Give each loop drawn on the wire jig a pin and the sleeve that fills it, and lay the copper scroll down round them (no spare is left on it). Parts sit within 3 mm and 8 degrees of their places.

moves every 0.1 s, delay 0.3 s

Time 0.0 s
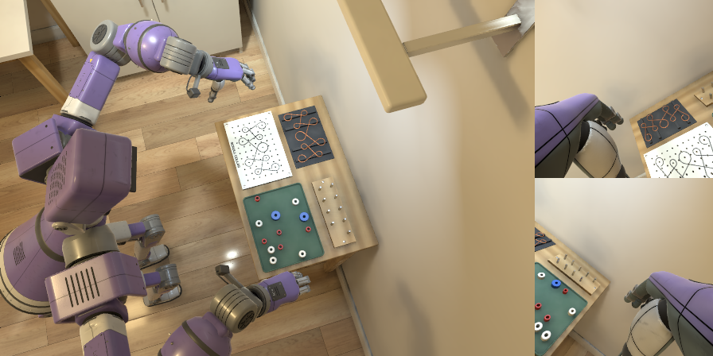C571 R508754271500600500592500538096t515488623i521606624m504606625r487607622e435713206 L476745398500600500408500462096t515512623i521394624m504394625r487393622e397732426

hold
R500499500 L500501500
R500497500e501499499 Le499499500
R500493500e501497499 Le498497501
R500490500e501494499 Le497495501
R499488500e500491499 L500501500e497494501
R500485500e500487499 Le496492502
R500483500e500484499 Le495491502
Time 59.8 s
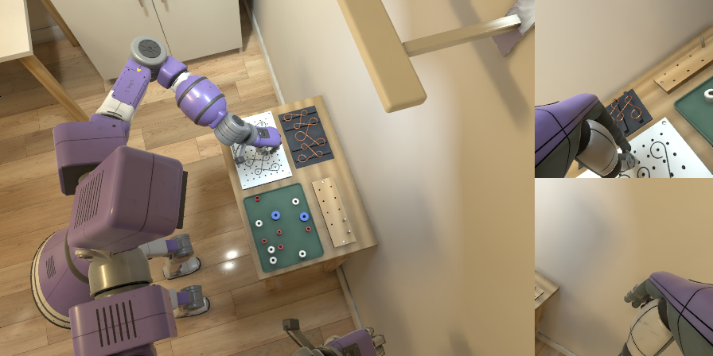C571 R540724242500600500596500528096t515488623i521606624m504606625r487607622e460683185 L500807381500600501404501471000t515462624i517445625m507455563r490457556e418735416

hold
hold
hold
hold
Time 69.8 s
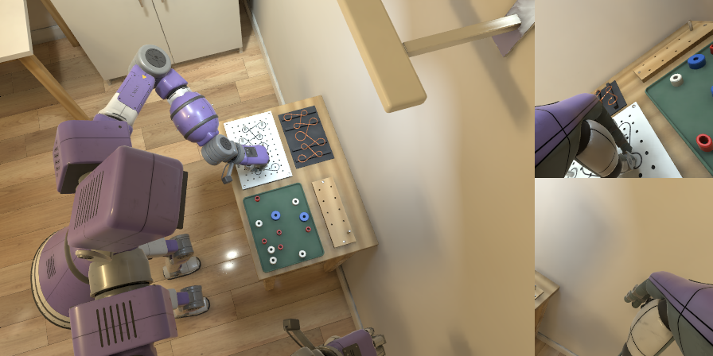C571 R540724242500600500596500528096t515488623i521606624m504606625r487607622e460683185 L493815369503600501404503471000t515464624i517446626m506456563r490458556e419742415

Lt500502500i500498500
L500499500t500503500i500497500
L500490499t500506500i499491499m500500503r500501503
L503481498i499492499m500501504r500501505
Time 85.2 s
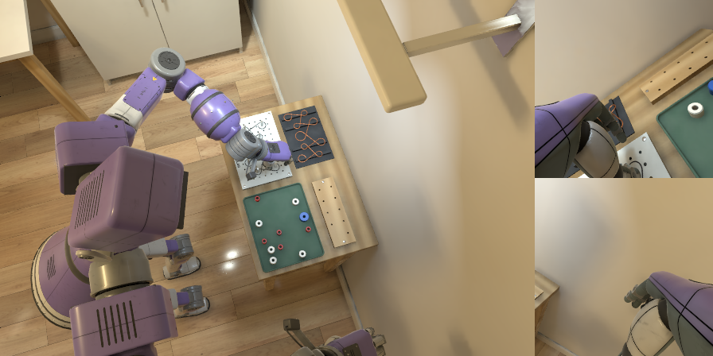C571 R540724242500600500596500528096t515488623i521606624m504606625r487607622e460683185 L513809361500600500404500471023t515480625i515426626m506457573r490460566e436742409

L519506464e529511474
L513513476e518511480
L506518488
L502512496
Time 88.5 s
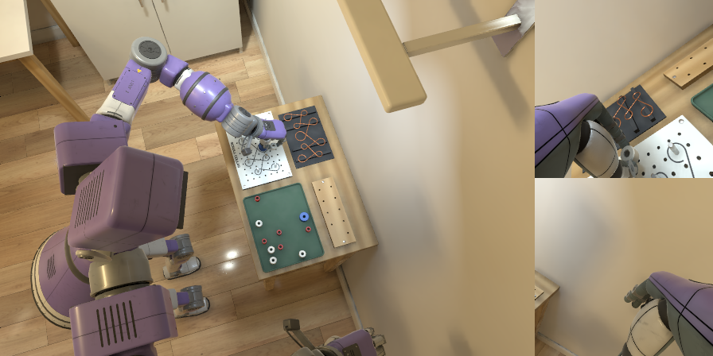C571 R540724242500600500596500528096t515488623i521606624m504606625r487607622e460683185 L503807392500600500404500471009t515471624i516440626m506455563r489457556e415734417

L488504531
L493508518
L497507508
hold
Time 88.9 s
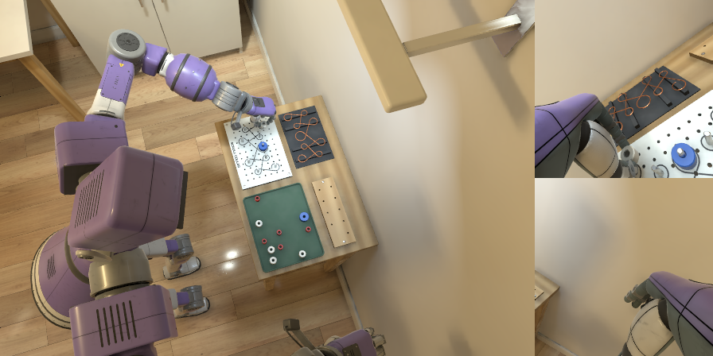C571 R540724242500600500596500528096t515488623i521606624m504606625r487607622e460683185 L496808409500600500404500471009t515471624i516440626m506455563r489457556e405731418

L500500500
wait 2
L501502500
L501505501
L501509501
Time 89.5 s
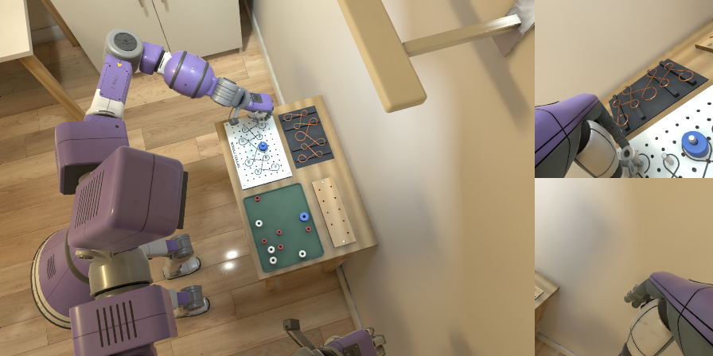C571 R540724242500600500596500528096t515488623i521606624m504606625r487607622e460683185 L495809412500600500404500471009t515471624i516440626m506455563r489457556e404731418

L500512500t502488497
L500515500e505501500
L500515500
L500509500
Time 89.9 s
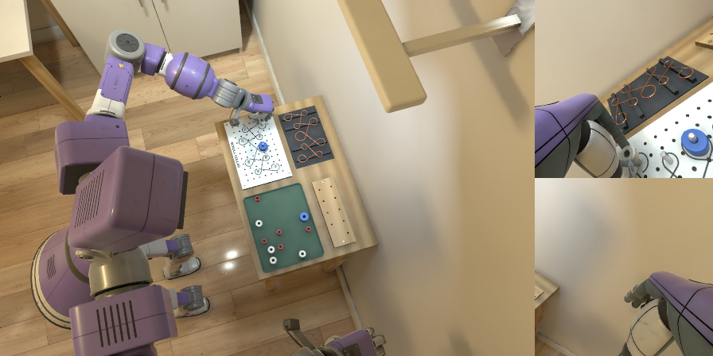C571 R540724242500600500596500528096t515488623i521606624m504606625r487607622e460683185 L496814412500600500404500471009t515471624i516440626m506455563r489457556e406732418

L500503500
hold
L500500500
Lt501490497i501509497
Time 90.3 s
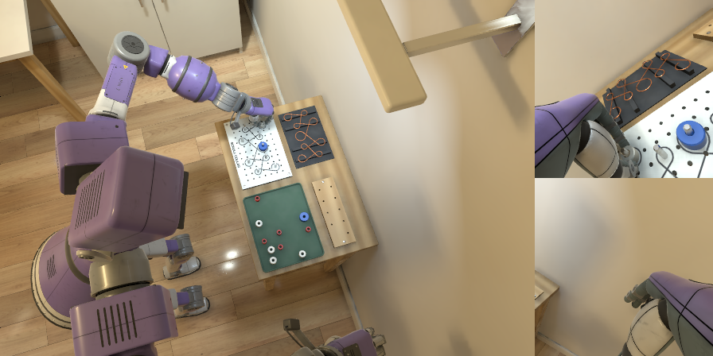C571 R540724242500600500596500528096t515488623i521606624m504606625r487607622e460683185 L496817412500600501404500471009t516471624i516440626m506455563r489457556e407733418

Lt500496499i500503499
L500501500t500501500i500499500
Li500499500
Lt500502500i500499500
Lt500502500i500498500
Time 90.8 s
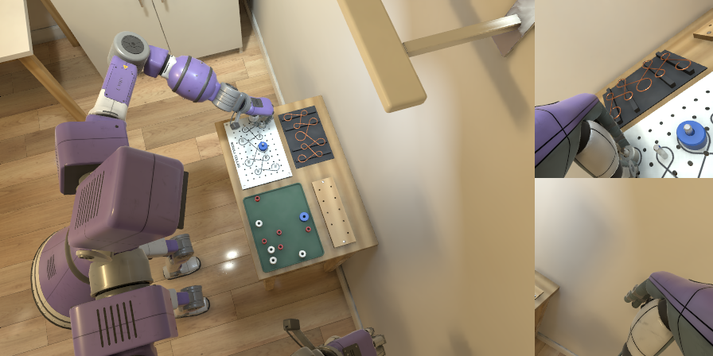C571 R540724242500600500596500528096t515488623i521606624m504606625r487607622e460683185 L496817412500600501404500471011t516472624i515438626m506455563r489457556e407733418

L500499500t500505500i500494500m500500501r500500501
L500490500t500507500i500491500m500502504r500501505
L500480498500501500500t500504500m500503505r501503506
L499479485500504500500t500501500m500500506r501502507
L499484469500509500500m500500506r500501505
L499491457500513500500m500499506
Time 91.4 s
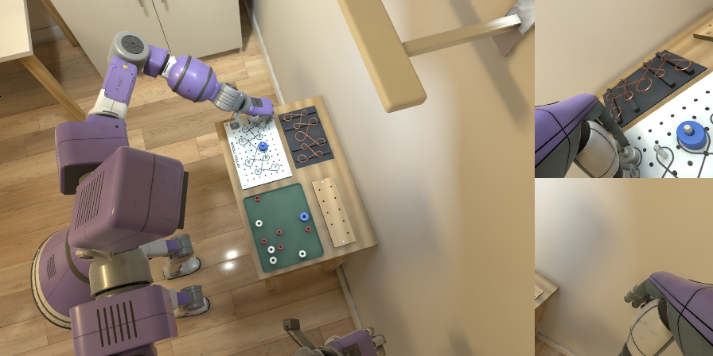C571 R540724242500600500596500528096t515488623i521606624m504606625r487607622e460683185 L496814412500600500404500471020t516478624i515431626m506456566r489458559e406731418

L499496448500515500500m500500502r500500502
L499500443500516500500m500500502
L498501443499517501500
L498500443499517501500e520506497
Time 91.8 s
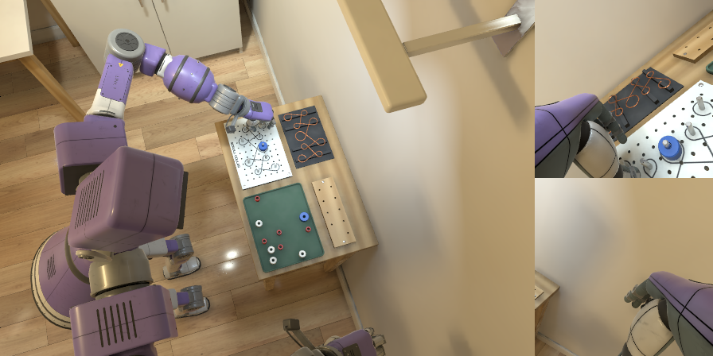C571 R540724242500600500596500528096t515488623i521606624m504606625r487607622e460683185 L495808395500600501401501488021t516478624i515428626m506457573r490460565e406731418

L498500445500516500500e523507496
L499500443500516500500e526509495
L498501444500516500500e527512493
L499500444499516500500e530512490
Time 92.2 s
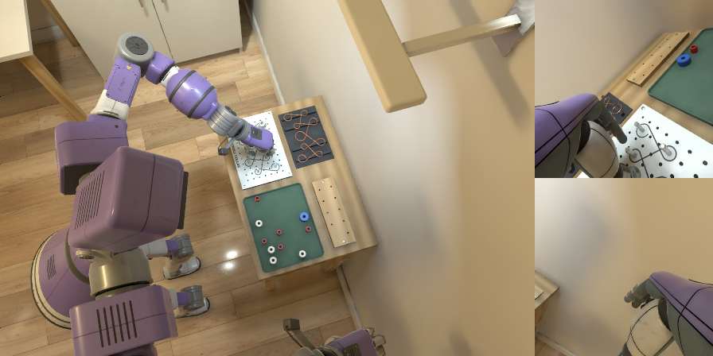C571 R540724242500600500596500528096t515488623i521606624m504606625r487607622e460683185 L495808374500600500400500509021t516478624i515428626m506457574r490460566e414734417

L498501444499516500500e533512488
L498500443500516500500
L499500446500516500500
L499502455500514500500
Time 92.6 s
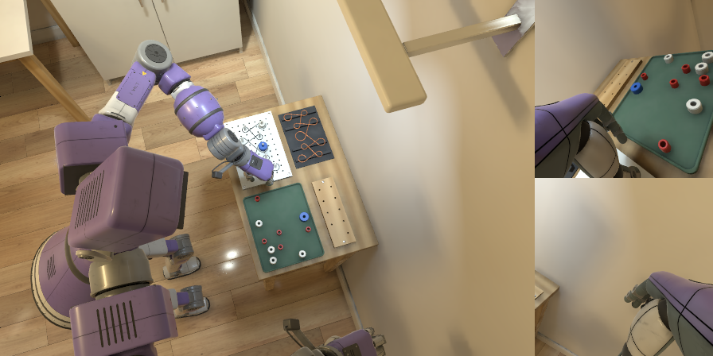C571 R540724242500600500596500528096t515488623i521606624m504606625r487607622e460683185 L494809350500600500405500532021t516478624i515428626m506457574r490460566e427739413

L499506465499511500500
L499512480499506500500
L500517489
L500513496500501500500
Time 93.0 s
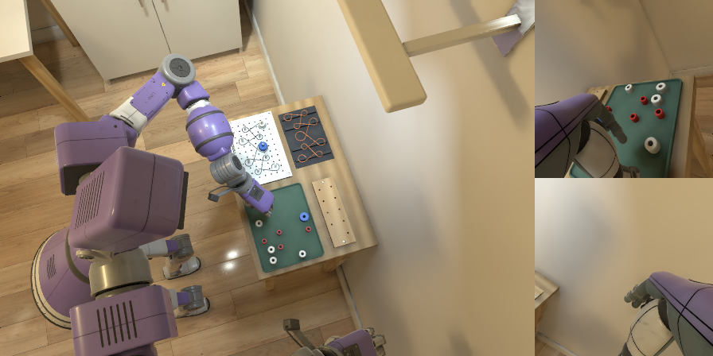C571 R540724242500600500596500528096t515488623i521606624m504606625r487607622e460683185 L494809329500600501414500552021t516478624i515428626m506457574r490460566e440745406

hold
hold
hold
L500505500t500495500i500507500
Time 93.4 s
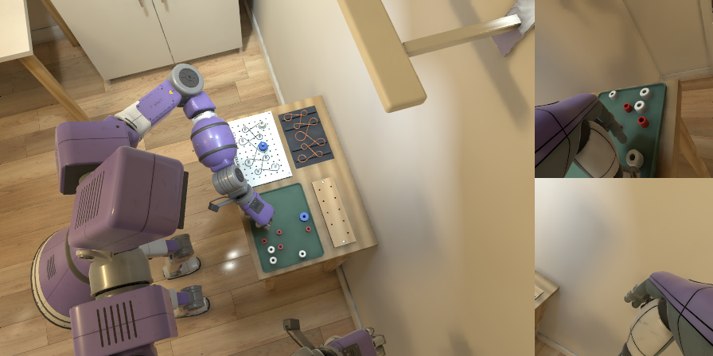C571 R540724242500600500596500528096t515488623i521606624m504606625r487607622e460683185 L494815325500600500417500555021t516478624i515428626m506457574r490460566e442748404

L500510500
L500511500t500495500i500507499
L500509500t499495500i500507499
L500505499t499496500i500506500
Lt499495500
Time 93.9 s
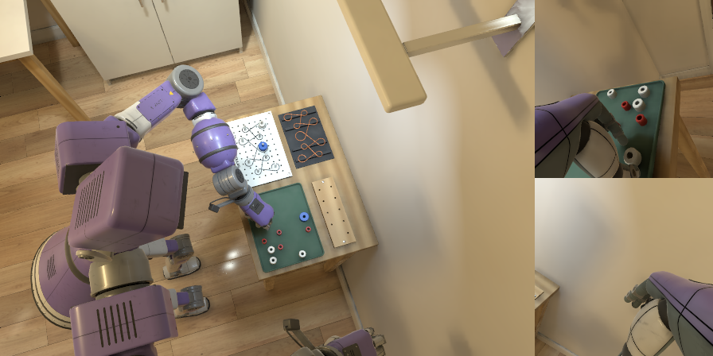C571 R540724242500600500596500528096t515488623i521606624m504606625r487607622e460683185 L494818325500600500417500555013t516474624i516435626m507457574r490460566e441750404

Lt500497499i500502499
Lt501493498i501506497m500500498r500500498
Lt502489497i502511496m500500497r500500497
L500498500i502510497e502496500
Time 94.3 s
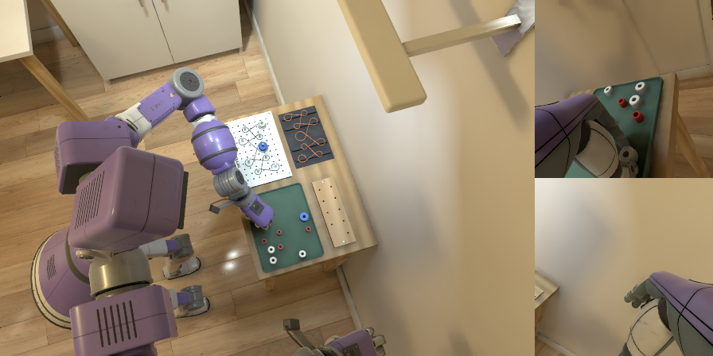C571 R540724242500600500596500528096t515488623i521606624m504606625r487607622e460683185 L494819325500600500417500555009t515472625i515438626m507457574r490460566e441751403

L500490500t501488497i502511497m500500497r500500497e502492502
L500481501500499500500m500500497r500500497e502488504
L499474508500498500500m500500497
L497472517500495500500t501489497m500500497r500500497
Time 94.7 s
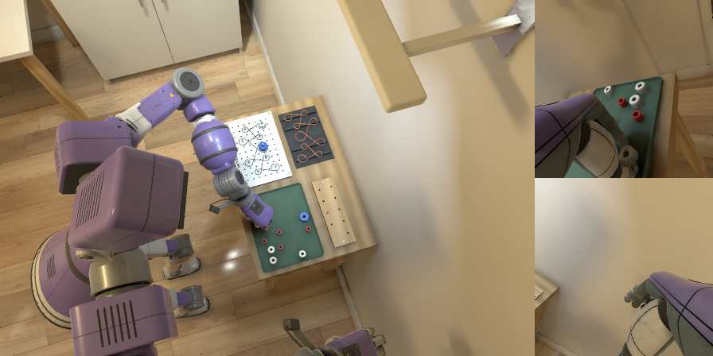C571 R540724242500600500596500528096t515488623i521606624m504606625r487607622e460683185 L494818325500600500417500555008t516471624i516439625m507457571r490460563e442749404

L494481531500490500500
L491492543500484500500m500500497r500499497
L490499550500481500500
L490500553500481500500m500500497
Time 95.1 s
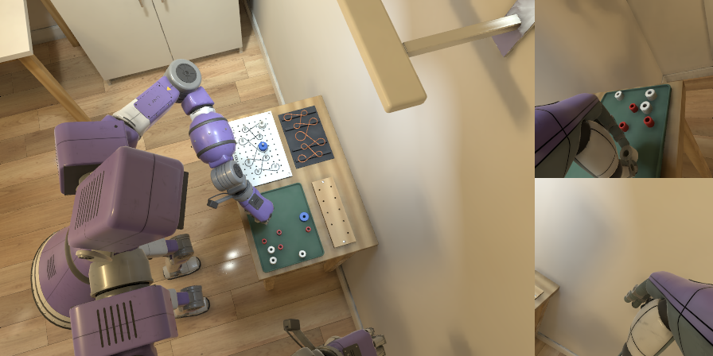C571 R540724242500600500596500528096t515488623i521606624m504606625r487607622e460683185 L493808329501600500414500551008t515470624i516438625m507456568r490460559e436743409

L490500553500482500500r500499499e459484514
L489500553500481501500e462482511
L489500554500481501500m500499499r500499499
L489501554500481500500
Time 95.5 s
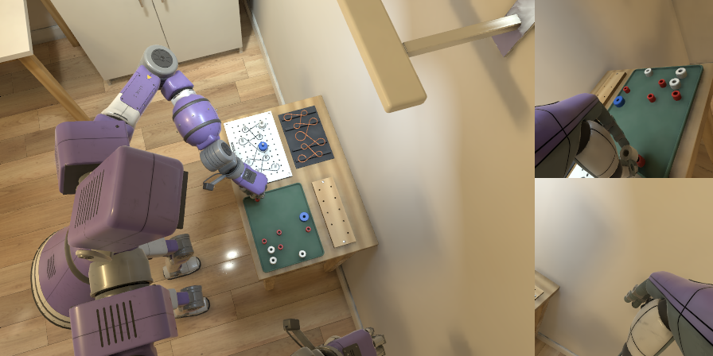C571 R540724242500600500596500528096t515488623i521606624m504606625r487607622e460683185 L489807351501600500403501526008t515470624i516438625m507456564r490459557e418738416

L489501554501481500500
L490500552501482500500
L491500551500482500500
L491501547500483500500
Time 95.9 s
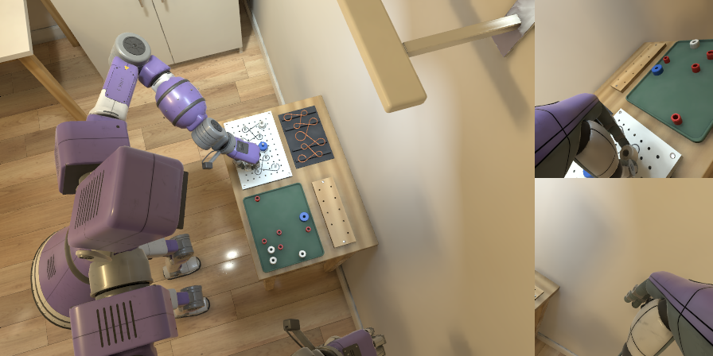C571 R540724242500600500596500528096t515488623i521606624m504606625r487607622e460683185 L484807373500600500400500498008t515470624i516438625m507455563r490458556e403732418

L493504533500488500500
L496507516
L499506505501498500500
L500503501
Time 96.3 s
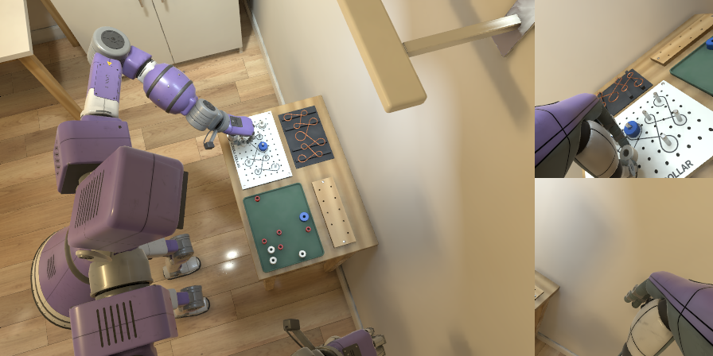C571 R540724242500600500596500528096t515488623i521606624m504606625r487607622e460683185 L480807394500600500404500474008t515470624i516438625m507455563r490458556e394727418

hold
hold
L500503500
L501506500
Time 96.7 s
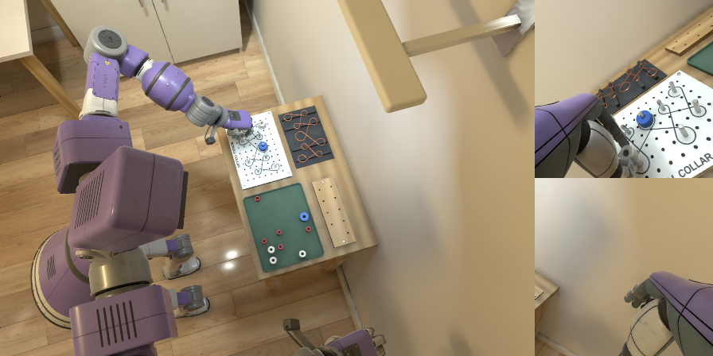C571 R540724242500600500596500528096t515488623i521606624m504606625r487607622e460683185 L479809396500600500404500471008t515470624i516438625m507455563r490458556e394728418

L500510500
L500513500
L500514500
L500513500
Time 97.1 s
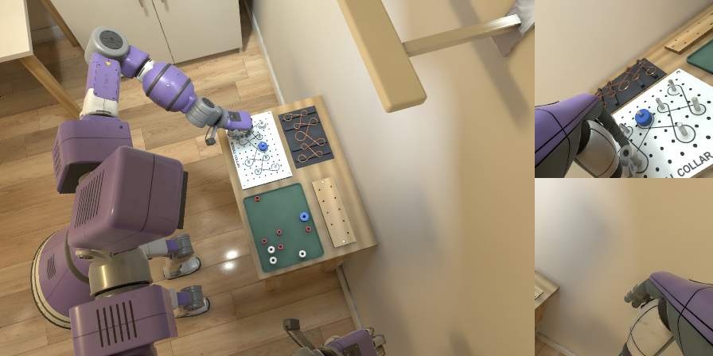C571 R540724242500600500596500528096t515488623i521606624m504606625r487607622e460683185 L479812396500600501404500471008t515470624i516438625m507455563r490458556e395729418

L500508500
hold
L500500500
hold
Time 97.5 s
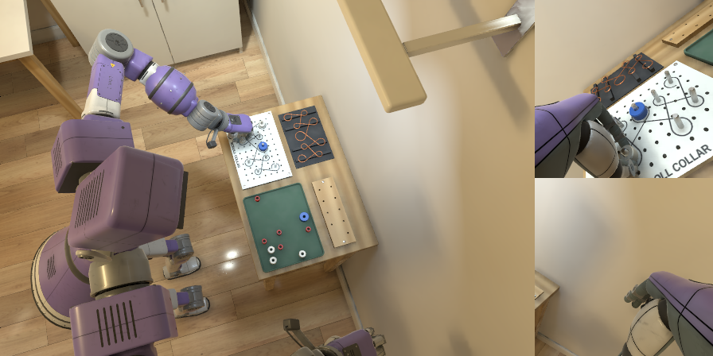C571 R540724242500600500596500528096t515488623i521606624m504606625r487607622e460683185 L479817396500600500404500471008t515470624i516438625m507455563r490458556e397731418

Lt502492498i501508498
Lt500497499i500503499
L500501500t500501500i500499500
Lt499501500i500499500
Lt500502500i500498500
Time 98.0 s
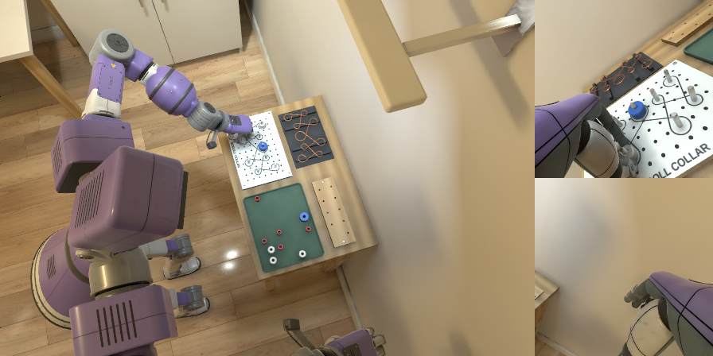C571 R540724242500600500596500528096t515488623i521606624m504606625r487607622e460683185 L479817396500600500404500471009t516470624i516438626m507455563r490458556e397731418

Lt500502500i500498500
L500498500t500506500i500494500m500500502r500501502
L500489500i500493500m500501506r500501505
L501480497m500502507r500501505
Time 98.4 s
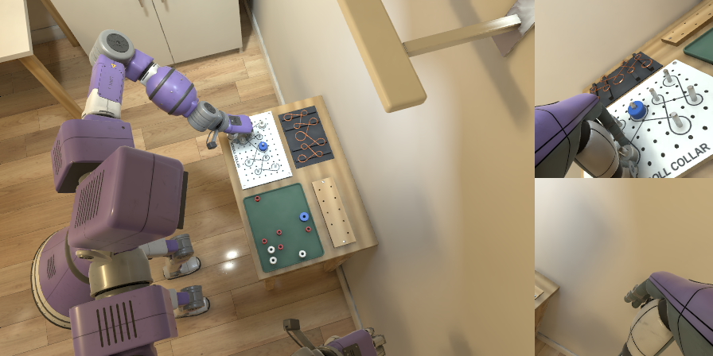C571 R540724242500600500596500528096t515488623i521606624m504606625r487607622e460683185 L479817396500600500404500471013t516473624i516435626m507455563r490458556e397731418

L505479481i499498500m500501507r500501506
L509484463i499499500m499500505r500501505
L513492451r500501504e532513500
L514498447
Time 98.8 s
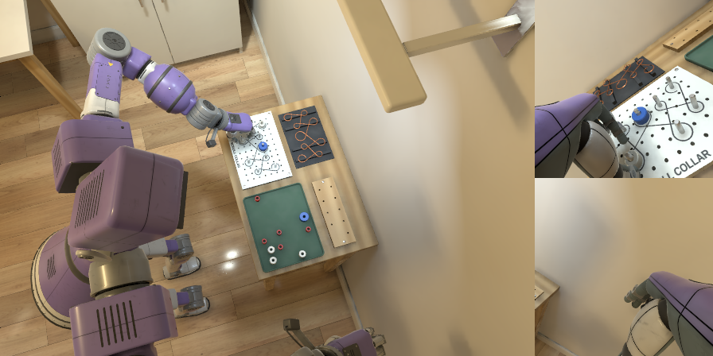C571 R540724242500600500596500528096t515488623i521606624m504606625r487607622e460683185 L480811393500600501404500471019t515478624i516429626m507457570r490459562e396729418

L514499446m500500501r500500501
L513500444
L514500445e550525485
L514501446e551524480
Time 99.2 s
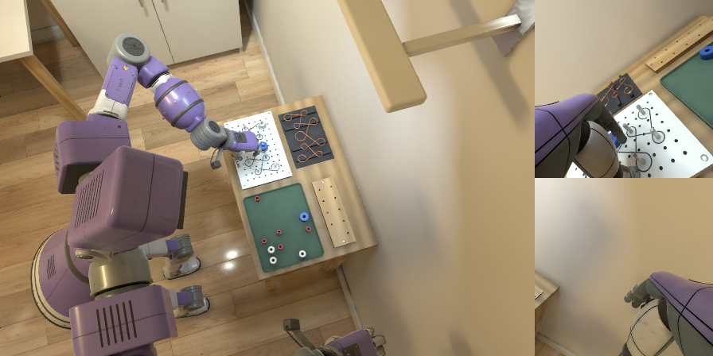C571 R540724242500600500596500528096t515488623i521606624m504606625r487607622e460683185 L486809369500600501404500471020t515478624i515428626m506457573r490460566e412737417

L514500447e550524474
L513500447e548523468
L513500446m500499501e546522463
L514500445e544521459
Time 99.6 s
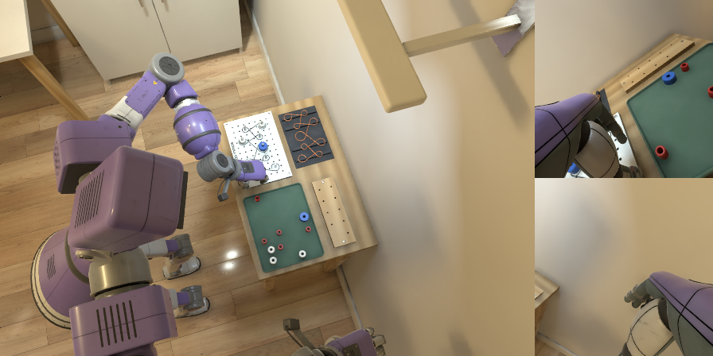C571 R540724242500600500596500528096t515488623i521606624m504606625r487607622e460683185 L492809349500600501404500471020t515478624i515428626m506457574r490460566e434748408

L514500445e541518456
L513500446e536515454
L513500446e532513452
L513501447e527511451
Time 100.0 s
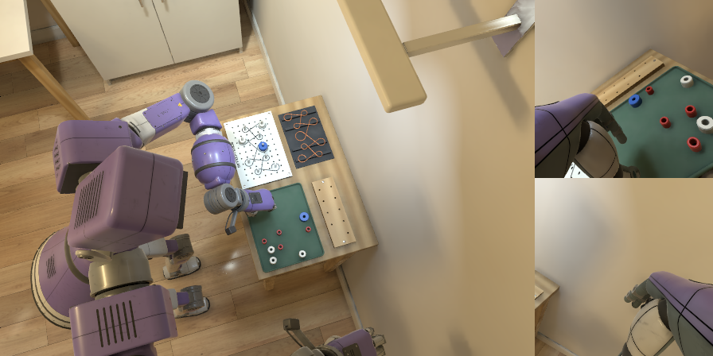C571 R540724242500600500596500528096t515488623i521606624m504606625r487607622e460683185 L498809326500600501404500471021t515478624i515428626m506456574r490460566e453757391

L512502452e521508455
L510505459e514506462
L507513474
L503517488
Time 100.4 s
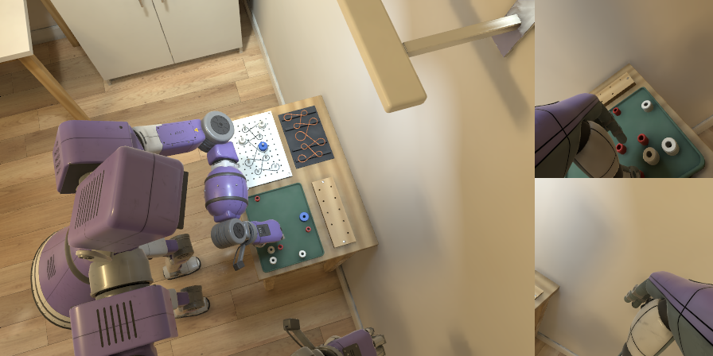C571 R540724242500600500596500528096t515488623i521606624m504606625r487607622e460683185 L504809301500600501404500471021t515478624i515428626m506456574r490460566e465761370

L500513496
L500505499
hold
hold
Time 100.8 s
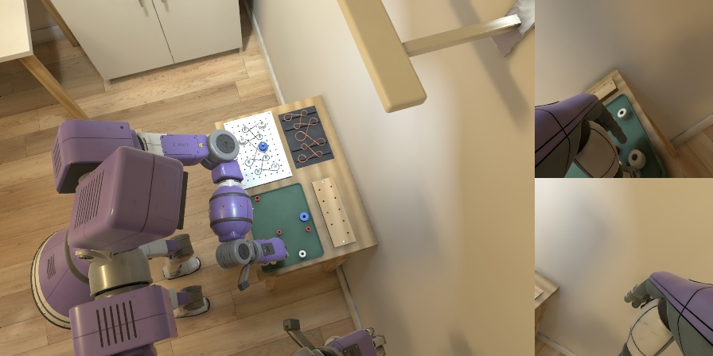C571 R540724242500600500596500528096t515488623i521606624m504606625r487607622e460683185 L505815296500600501404500471021t515478624i515428626m506456574r490460566e466764363

L500505500t500497500i500504500
L500510500t500495500i500506500
L500511500i500506500
L500508500t499496500i500506500
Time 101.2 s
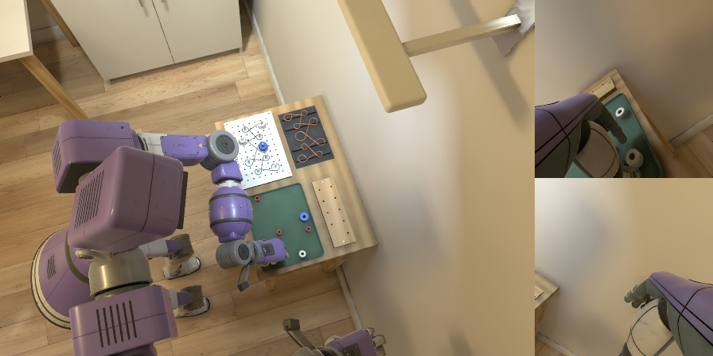C571 R540724242500600500596500528096t515488623i521606624m504606625r487607622e460683185 L505815296500600501404500471020t515478624i515429626m506456574r490460566e466764363

Lt499496500i500506500
L500502500t500496500i501506500
Lt500496500i501507500
Lt501497499i501505498m500500499
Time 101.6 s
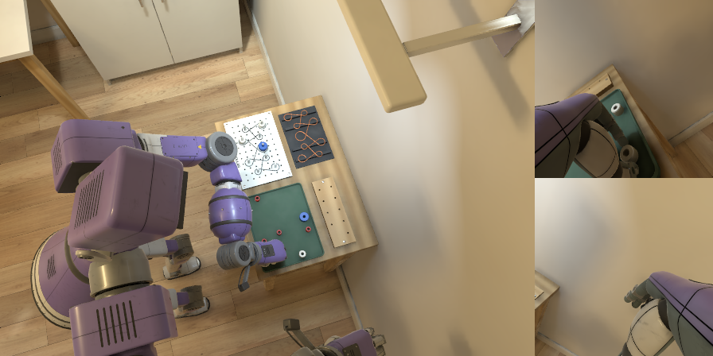C571 R540724242500600500596500528096t515488623i521606624m504606625r487607622e460683185 L505819296500600501404500471011t515472624i515436626m506456574r490460566e465766363

L500500500t501492498i501508497m500500497r500500498
L500499500t501488496i501511495r500500497
L500492500m500500497
L500483502t501487497i502511497m500500497r500500497e505492504
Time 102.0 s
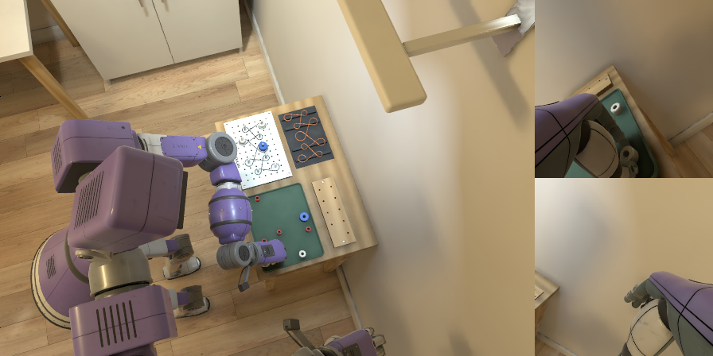C571 R540724242500600500596500528096t515488623i521606624m504606625r487607622e460683185 L505819296500600501404500471009t515472625i516439626m506456573r490460565e465766362

L499473509t501488497m500500497r500500497e505487511
L496470518m500500497e502486520
L492478533i502512496m500500497r500500497e493488533
L489493544e483492544
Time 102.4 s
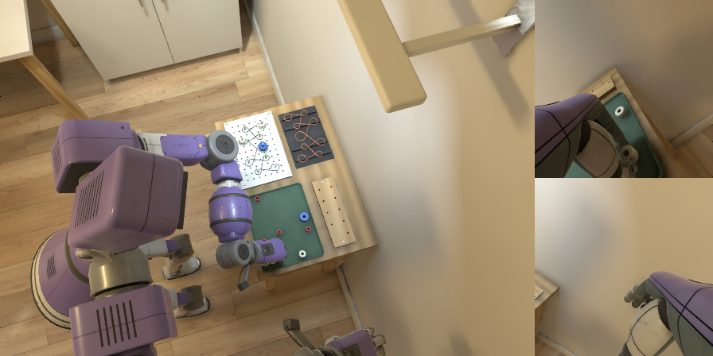C571 R540724242500600500596500528096t515488623i521606624m504606625r487607622e460683185 L505811298501600500404501471008t515470624i516438626m506456569r490460561e466763364

L488499551i501512496m500500497r500499497e476491549
L488501551e472490548
L488500550m500500497e469488545
L488500550r500499499e465485544
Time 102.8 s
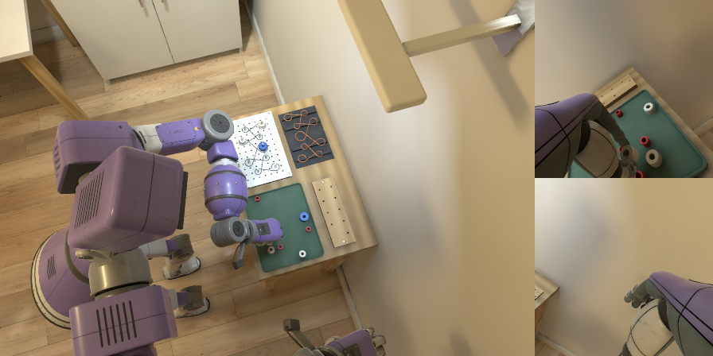C571 R540724242500600500596500528096t515488623i521606624m504606625r487607622e460683185 L501807315500600500404501471008t515470624i516439626m506456566r490459558e460759381

L487500551e461483542
L487500552e457481539
L488500551m500499499r500499499e456479535
L488500551e454477531
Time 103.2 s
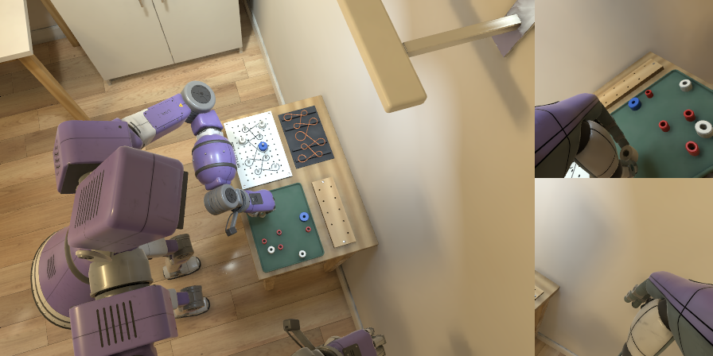C571 R540724242500600501596500528096t515488623i521606624m504606625r487607622e460683185 L495807336500600500404501471008t515470624i515439625m506456564r490458556e445753400

L488500550e453477526
L488500551e452476521
L488500549e454476517
L489501544
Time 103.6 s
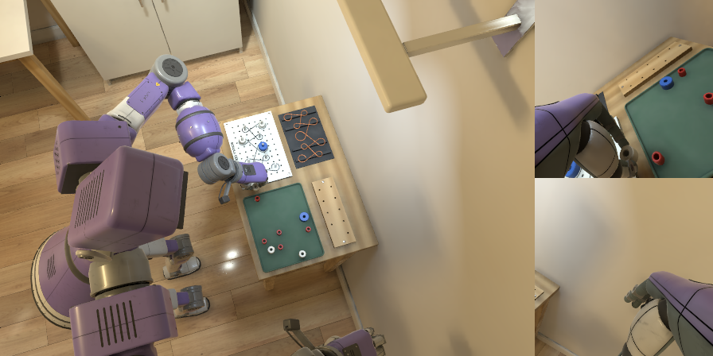C571 R540724242500600500596500528096t515488623i521606624m504606625r487607622e460683185 L489807360500600500404500471009t515470624i515439625m507455563r490457556e426744412

L493505532
L496508519
L498506508
hold
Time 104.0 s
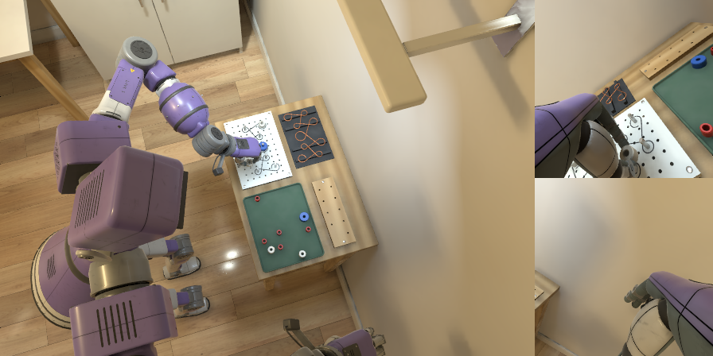C571 R540724242500600500596500528096t515488623i521606624m504606625r487607622e460683185 L486808375500600500404500471009t515470624i515439625m507455563r490457556e409735417

hold
hold
L500504500
L501507500
L501511500
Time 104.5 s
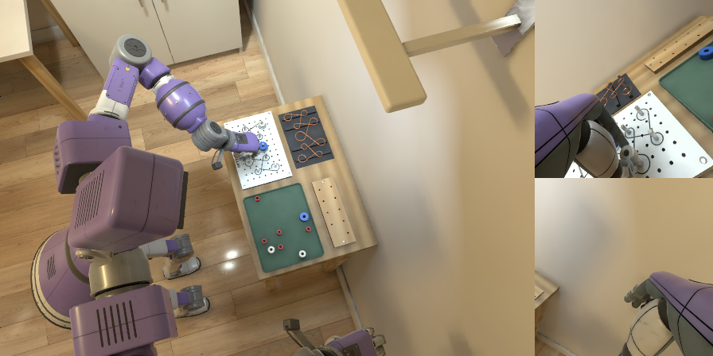C571 R540724242500600500596500528096t515488623i521606624m504606625r487607622e460683185 L485809377500600501404500471009t515470624i515439625m507455563r490457556e408735417

L500513500
L500514500
L500513500
L500508500
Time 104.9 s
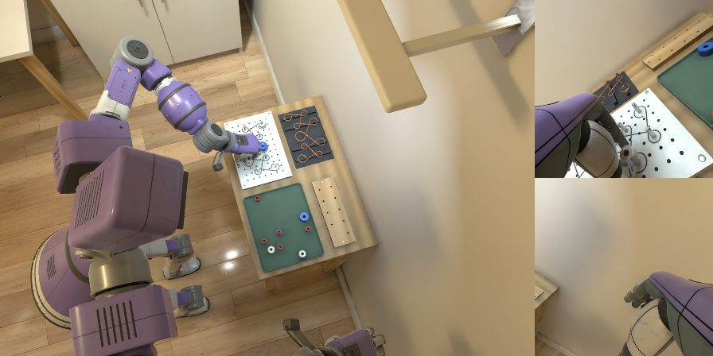C571 R540724242500600500596500528096t515488623i521606624m504606625r487607622e460683185 L485813377500600501404500471009t515470624i515439625m507455563r490457556e409737417

hold
hold
hold
L500501500t500494499i501506499
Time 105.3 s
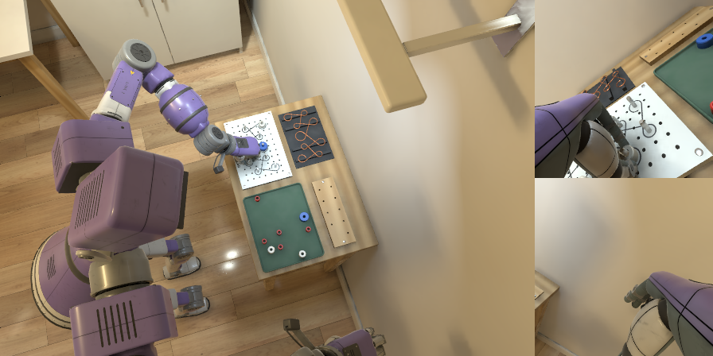C571 R540724242500600500596500528096t515488623i521606624m504606625r487607622e460683185 L485817377500600501404500471009t515470624i515439625m507455563r490457556e410739417

Lt500501500i500501500
Li500499500
Lt500502500i500499500
Lt500502500i500498500
L500499500t500502500i500497500
L500490500t500506500i499492500m500502503r500501504
